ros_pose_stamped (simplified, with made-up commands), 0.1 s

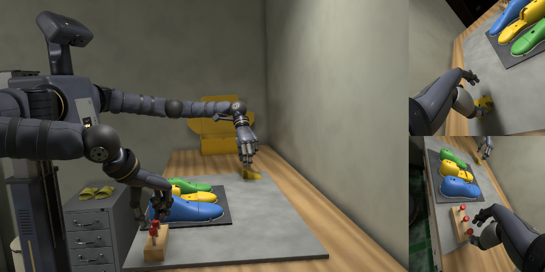R 423 -382 107, 0 0 -100, 64 77 0, 27, tips 15 25 124, 24 68 126, 6 68 125, -10 40 66, -21 39 59. L 661 152 89, 0 -1 -100, -24 97 -1, 64, tips 15 -7 124, 24 -86 125, 7 -87 126, -10 -40 66, -21 -39 59. Camera 608 -1006 402, -8 98 -17, 100 7 -6
right_pose: {position: {x: 0.4228, y: -0.3818, z: 0.1075}, orientation: {x: 0.340, y: 0.940, z: -0.001, w: 0.002}}
right_gripper: {position: 0.0275}
right_thumb: {thumb_x: 0.0147, thumb_y: 0.0255, thumb_z: 0.1244}
right_index: {index_x: 0.0238, index_y: 0.0678, index_z: 0.1256}
right_middle: {middle_x: 0.0059, middle_y: 0.0681, middle_z: 0.1251}
right_ring: {ring_x: -0.0100, ring_y: 0.0404, ring_z: 0.0660}
right_little: {little_x: -0.0215, little_y: 0.0391, little_z: 0.0593}
left_pose: {position: {x: 0.6606, y: 0.1519, z: 0.0895}, orientation: {x: 0.121, y: -0.993, z: 0.003, w: 0.001}}
left_gripper: {position: 0.0645}
left_thumb: {thumb_x: 0.0146, thumb_y: -0.0070, thumb_z: 0.1244}
left_index: {index_x: 0.0238, index_y: -0.0863, index_z: 0.1254}
left_middle: {middle_x: 0.0066, middle_y: -0.0867, middle_z: 0.1257}
left_ring: {ring_x: -0.0098, ring_y: -0.0398, ring_z: 0.0655}
left_little: {little_x: -0.0214, little_y: -0.0389, little_z: 0.0595}

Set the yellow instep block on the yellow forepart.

right_pose: {position: {x: 0.4227, y: -0.3819, z: 0.1073}, orientation: {x: 0.340, y: 0.940, z: 0.000, w: 0.002}}
right_gripper: {position: 0.0278}
right_thumb: {thumb_x: 0.0148, thumb_y: 0.0251, thumb_z: 0.1245}
right_index: {index_x: 0.0239, index_y: 0.0680, index_z: 0.1257}
right_middle: {middle_x: 0.0059, middle_y: 0.0683, middle_z: 0.1252}
right_ring: {ring_x: -0.0100, ring_y: 0.0406, ring_z: 0.0658}
right_little: {little_x: -0.0212, little_y: 0.0391, little_z: 0.0593}
left_pose: {position: {x: 0.6798, y: 0.1653, z: 0.0776}, orientation: {x: 0.127, y: -0.992, z: 0.000, w: 0.000}}
left_thumb: {thumb_x: 0.0148, thumb_y: -0.0067, thumb_z: 0.1244}
left_index: {index_x: 0.0238, index_y: -0.0865, index_z: 0.1253}
left_middle: {middle_x: 0.0066, middle_y: -0.0869, middle_z: 0.1257}
left_ring: {ring_x: -0.0099, ring_y: -0.0399, ring_z: 0.0657}
left_little: {little_x: -0.0207, little_y: -0.0388, little_z: 0.0594}
